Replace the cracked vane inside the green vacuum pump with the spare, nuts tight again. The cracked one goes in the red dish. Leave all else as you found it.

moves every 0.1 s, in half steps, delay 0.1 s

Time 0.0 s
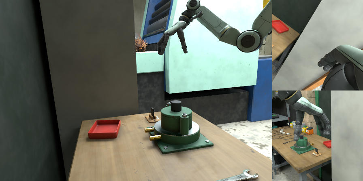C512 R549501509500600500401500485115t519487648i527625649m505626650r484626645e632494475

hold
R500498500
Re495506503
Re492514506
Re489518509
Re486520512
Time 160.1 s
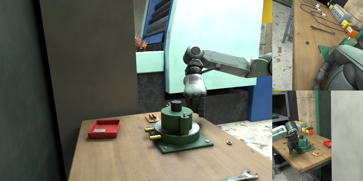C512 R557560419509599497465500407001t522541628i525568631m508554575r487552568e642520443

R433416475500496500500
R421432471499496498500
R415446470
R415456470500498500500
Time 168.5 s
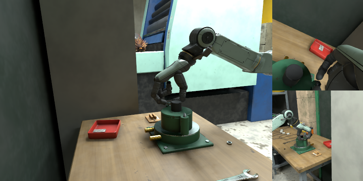C512 R524546408500600490400500500010t522535628i525573631m508554575r487552567e635517432

R496500498498434501500m500498509r500497508
R498498497500432500500i499500500m500499508r500499507
R499500498499430498500t500501500m500500505r500500505
R499500498499428498500i500499500m500501504r500500504
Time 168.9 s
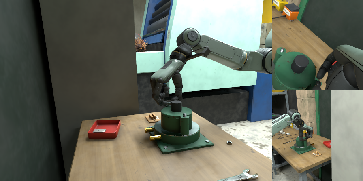C512 R524546407505600492417500444008t522537628i524575631m508552587r487548577e625512438

R499498498499424498500t500504500i500495500
R499498498499420498500i501495500
R499498498497436499500i501495500
R499498498497468499500t500503500i501495500
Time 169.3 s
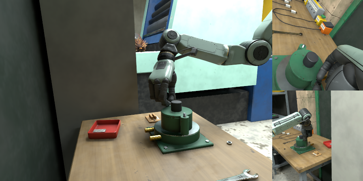C512 R524546407509600496455500411004t522539628i524571631m508553589r487548580e613504439

Rt500498500i500495500
Ri500497500
Rt500502499i500498498m500500499r500500499
R501502502502516499500t501505498i501495496m500500496r500500497
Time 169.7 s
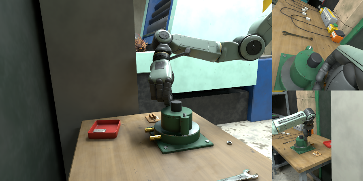C512 R524546407510599496468499405002t522539629i524568632m508553589r487548580e609501440

R499502503502548499500t501508497i502494496r500500496
R502500503500572500500m500500496
R502500503501578502500i501493497m500500496r500500497
R504502502501574502500i501492496m500500496r500500497
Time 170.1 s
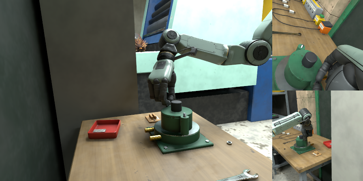C512 R524546408508599493434500425000t522541628i526568631m508553585r487548576e621510438

R503502501498572501500m500500496r500500497
R503502501500570500500m500500496r500500497
R503502501500568500500r500501497
R504502499500568500500m500500497r500501497
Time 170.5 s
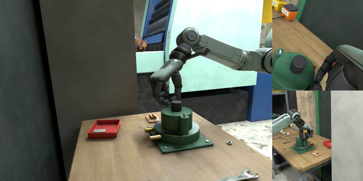C512 R524546408504599490405500470000t522541628i525568631m508553579r487549572e632516435

R504502499501568502500m500501497r500501497
R503502498501568502500
R503502498500568500500r500501498
R503502498502568499500
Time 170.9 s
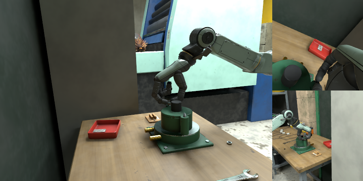C512 R524546408498599489401500515001t522541628i525568631m508554576r487550569e636517431

R503502498502568499500
R502502496500572500500r499501499
R502502496502574499500
R502502496502560499500t500505498i500494497r500501500
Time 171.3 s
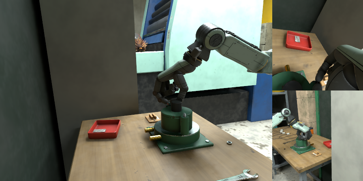C512 R525546408492599492427500569001t522541628i525568631m508554576r486551567e631513423

R499502498502504499500t500501499i500498499r501500500
R497502499502450499500t500499500i501500500r501499501
R498502501500430500500i501501500
R497502499500428500500t500499500i500502500
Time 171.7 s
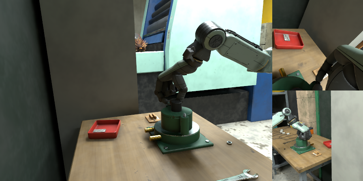C512 R525546408494599492422500563002t522540628i525568631m508554576r487551568e633515425

R496502498500428500500t500498500
R499502498498430501500t500496500i499504500
R499500498498432501500t500494501i499505500
R498500501498432501500t500496501m500499503r500499502
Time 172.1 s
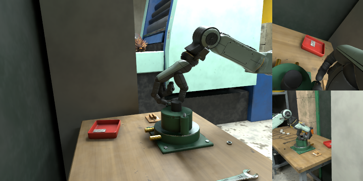C512 R524547408499600490401500514006t522537628i525571631m508554576r487550568e635517432

R497498499498432501500t500500501i499503500m500499507r500499506
R497500499498432501500t500502500m500500507r500499506
R496500498500432500500t500503500m500500507r500499507
R499500498499430498500m499500506r500499506
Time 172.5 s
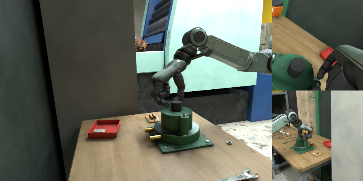C512 R524546408503600491405500470009t522536629i524575631m508553582r487549573e632515435

R499498498497428499500i500500499m499499505
R497498499497428499500t500501500i500497499m500499504r499500503
R499498498500424500500t500504500i501494500m500500502
R499498496500422500500i501495500r500500501
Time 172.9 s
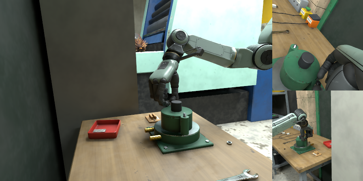C512 R524547407508599493434500425007t522538629i524575631m508552589r487548579e620509439

R499498498499446498500i501495500
Rt500498500i500495500
Ri500495500
Rt500500499i500499499
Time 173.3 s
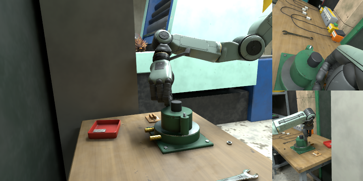C512 R524546407510599497468500405001t522540629i525569631m508553590r487548580e609501440

R500500500500500500500t501505498i501497497m500500498r500500498
R501500502500516500500t501508497i501495496m500500496r500500496
R499500503500548500500
R502502503500572500500t500504499m500500496r500500496
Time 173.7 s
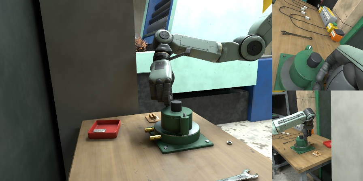C512 R524546407510599496459500409000t523541628i525568630m508553587r487548577e613504439

R502502503500576500500t500505498m500500496r500500497
R501502502500574500500i501494497m500500496r500500497
R503502501500572500500i501493496m500500496r500500497
R503502501501570502500t500506498m500500496r500501497
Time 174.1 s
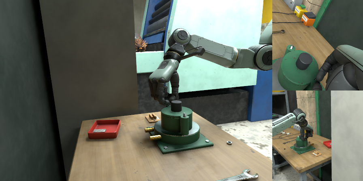C512 R524546408507599492420500440000t523541628i524568631m508553582r487548574e624512438

R503502501501568502500i501492496r500501497
R503502501500568500500m500500497r500501497
R503502501500568500500
R503502501501568502500m500501498r500501498
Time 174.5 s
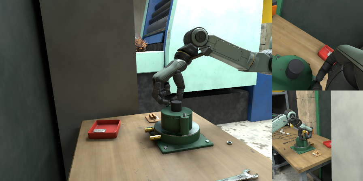C512 R524546408501599489400500496000t523541628i524568631m508553578r487549569e635517432

R503502501503568501500
R503502498502568499500
R503502498500568500500t500507497m500501499r499502499
R503504498500570500500
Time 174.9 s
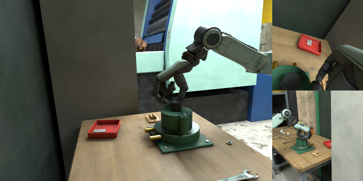C512 R525546408495599490411500546001t522541628i524568631m508554576r487550568e634516426

R503504498502574499500
R502502499502560499500t500505498i501494497
R499502498502504499500t500501499i500498499r500499500
R497502499501450497500t500499500i500501500
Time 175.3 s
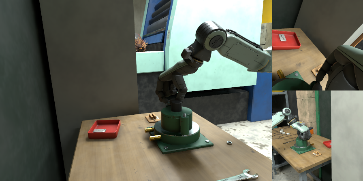C512 R525546408491599494440499580001t522541628i524568631m508555576r486552567e630513421

R498502501499428498500
R498502501500426500500t500499500i500502500
R497502499500428500500t500498500
R497502499500430500500t500496500i499504500
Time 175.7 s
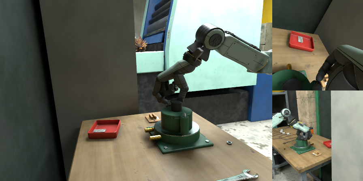C512 R525546408496600491409500540003t522540628i524570631m508555576r486551567e635516429

R497500499498430501500t500495501i499505500
R497500499498430501500t500497501m500499503r501499503
R497498499498430501500t500500501m500499507r501499506
R497498499498432501500t500502500r500498509
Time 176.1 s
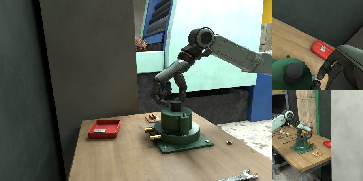C512 R524547408502600490401501489010t522536629i524575631m508554577r486550569e633516434

R496498498498430501500m500500507r500498508
R498500497498428501500m500500506r500499506
R499498498498428501500m500498505
R499498498500426500500t500501500i500497500m500499504r500500502
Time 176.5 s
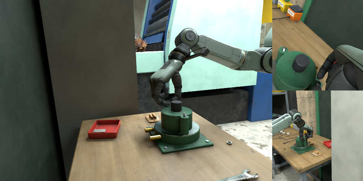C512 R524547407506600492420500440008t522537629i524575631m508553586r487548578e624511438

R496498498499424498500t500504500i501495500
R498498497497422499500i501495500
R499496498498446501500t500501500i501494500
R498496501498478501500t500498500i501495500
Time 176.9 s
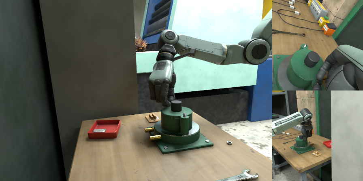C512 R524547407510599496459500409003t522540629i524571631m508552589r487548579e612503439

R500498500i501494500
Rt500501499i500498498
Rt500505498i500496497m500500498r500500498
R499500503500510500500t501508497i501494496m500500496r500500496
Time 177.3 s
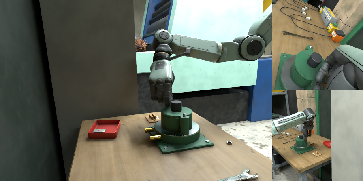C512 R524546407510599496468500405002t522539628i525567631m508552589r487548579e609501440

R499500503500540500500i501493496
R501500504500568500500t501507498i502492496m500500496r500500496
R502502503500578500500m500500496r500500497
R502502503500576500500m500500496r500500497
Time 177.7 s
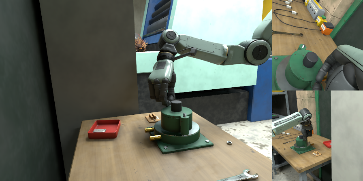C512 R524546407508599493437500423000t523541628i525568631m508552584r487548575e620509439

R504502502500572500500m500500496r500501497
R503502501500570500500
R503502501500568500500m500500496r500501497
R503502501501566502500
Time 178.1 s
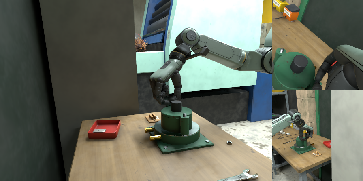C512 R524546408504599490405500468000t523541628i526568631m508552580r487549571e632515435

R504502499501566502500m500501497r500501497
R504502499500568500500
R503502498502568499500
R503502498502568499500m500501499r500501499
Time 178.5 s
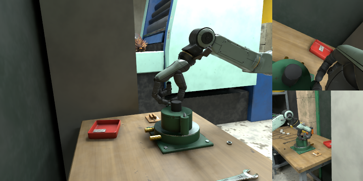C512 R524546408498599489402500519000t523541628i526568631m508553576r487550568e636517430

R503502498500568500500
R503502498502570499500
R502502496502574499500
R502502496502568499500t500505498i500493496
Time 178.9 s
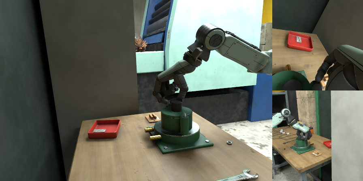C512 R525546408493599492425500566001t523541628i526567631m508554575r487551567e631514423

R501502497502518499500t500502499i500497498
R497502499502458499500t501500500i501500500
R498502501500430500500t501499500i501501500
R498502501500428500500
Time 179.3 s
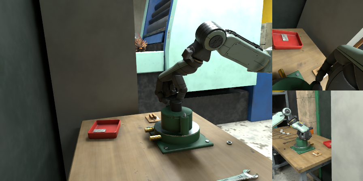C512 R525546408492599493429500570001t522541628i525568631m508554575r487551567e631514423

R497502499500428500500t500498500i500502500
R498504497500430500500t500497500i500503500
R499502498500432500500t500494501i499507500m500499503r500499503
R497500499500432500500t499495500m500499507r500499506
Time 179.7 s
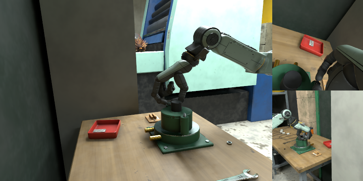C512 R524547408498600490402500517005t523538628i526571631m508554575r487551567e636517431

R497498499497432499500t499499500i498503499r500499507
R499500498497432499500t500502500m500500507r500499507
R497500499498432501500t500503500m500500507r500499506
R499500498500430500500m500499506r500499505
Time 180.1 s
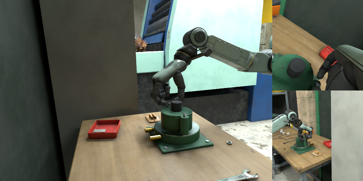C512 R524547408503599490404500473009t522536629i524575631m508553583r487550575e632516435

R498500497499428498500m500500503
R498500497499426498500i500498500m500500502
R499498498499424498500t500504500i501495500
R499498498499424498500
